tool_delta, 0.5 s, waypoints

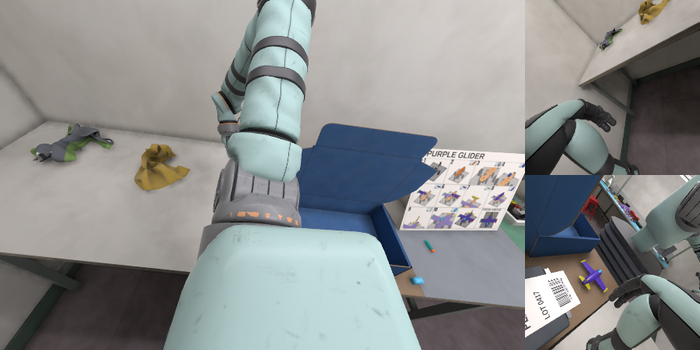R -40 438 431, 0 100 -2, 23 -2 -97, 56, tips 12 5 105, 18 74 105, 3 73 106. L -394 455 -222, 0 100 -1, 65 -1 -76, 58, tips 12 -4 104, 18 -75 106, 3 -75 106. Base. Head -86 46. Camera 1387, 8 72 69, 99 -11 0

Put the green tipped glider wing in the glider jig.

R655447511500501514501t500500500i500500500m500500500 L500500500500500500499t500500500i500500500m500500500 B500500500
